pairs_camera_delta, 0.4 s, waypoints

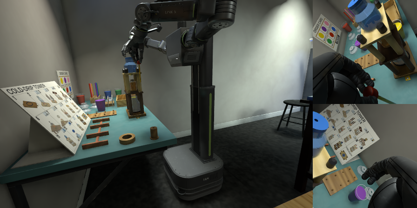R -208 -373 1085, 7 97 23, -75 21 -62, 64, tips 13 1 105, 20 78 106, 5 78 105, -8 33 56, -18 33 50. L -85 -210 688, 7 97 23, 65 13 -75, 12, tips 13 -27 105, 20 -51 105, 5 -51 105, -8 -35 47, -18 -35 43. Base. Camera 1032, -7 -97 -24

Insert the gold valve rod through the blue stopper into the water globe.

R: position x=+0 y=+0 z=+0 grip=+1 thumb thumb_x=+0 thumb_y=+0 thumb_z=+0 index index_x=+0 index_y=+0 index_z=+0 middle middle_x=+0 middle_y=+0 middle_z=+0 ring ring_x=+0 ring_y=+0 ring_z=-1 little little_x=+0 little_y=+0 little_z=+0 | L: position x=-52 y=-120 z=+102 rotation rx=+0.4 ry=+0.0 rz=+0.1 grip=-12 thumb thumb_x=+2 thumb_y=-13 thumb_z=-4 index index_x=-1 index_y=+6 index_z=-2 middle middle_x=+0 middle_y=+7 middle_z=-3 ring ring_x=+0 ring_y=+0 ring_z=+0 little little_x=+0 little_y=+0 little_z=+0 | base forward=+0 left=+0 turn_left=+0.0
